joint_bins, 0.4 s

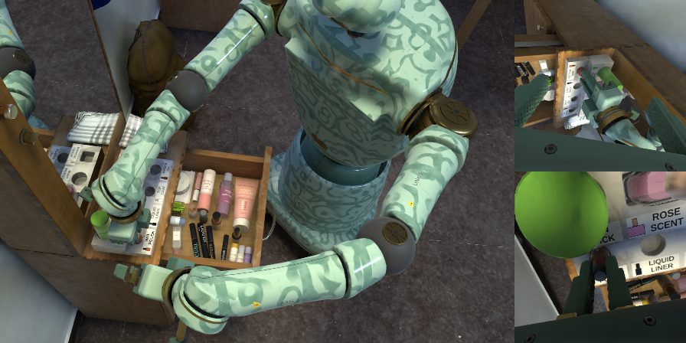R joints 90 -2 -49 41 87 -123 -57, 697 -74 186, 0 -1 -100, -74 -67 1, 14. L joints 117 21 -91 49 148 -83 -93, 740 97 358, 14 -60 -78, 59 -58 56, 110. Torso joints 130. Base. Camera 801 358 1133, -39 -35 -85, -75 65 8

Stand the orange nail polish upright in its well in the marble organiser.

128 128 128 128 128 128 126 68 128 128 128 128 128 128 128 255 128 128 128 128
